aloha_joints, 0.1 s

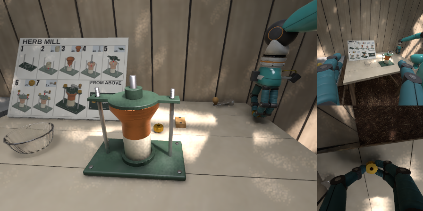R joints 84 92 -100 85 107 -60 -140, 431 -535 32, 0 1 -100, -82 57 0, 18, tips 0 -16 145, 12 19 146, -12 18 146. L joints 13 44 82 117 -55 104 -109, 248 439 376, 68 -72 -11, -73 -69 0, 126, tips 0 75 145, 12 -74 147, -12 -74 147. Torso joints 468. Base. Head -26 23. Camera 191 -41 234, 83 -41 -39, -44 -90 0
[0.224, 0.771, 1.438, 2.037, -0.962, 1.811, -1.908, 1.00, 0.000, 0.075, 0.145, 0.012, -0.074, 0.147, -0.012, -0.074, 0.147, 1.471, 1.605, -1.744, 1.477, 1.866, -1.051, -2.441, 0.14, 0.000, -0.016, 0.145, 0.012, 0.019, 0.146, -0.012, 0.018, 0.146, 0.468, 0.000, 0.000, 0.000, -0.457, 0.398]

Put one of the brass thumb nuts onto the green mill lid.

[0.224, 0.770, 1.437, 2.037, -0.962, 1.811, -1.909, 1.00, 0.000, 0.075, 0.145, 0.012, -0.074, 0.147, -0.012, -0.074, 0.147, 1.518, 1.644, -1.714, 1.559, 1.832, -1.108, -2.461, 0.02, 0.000, 0.002, 0.137, 0.012, 0.003, 0.141, -0.012, 0.004, 0.141, 0.468, 0.000, 0.000, 0.000, -0.455, 0.398]
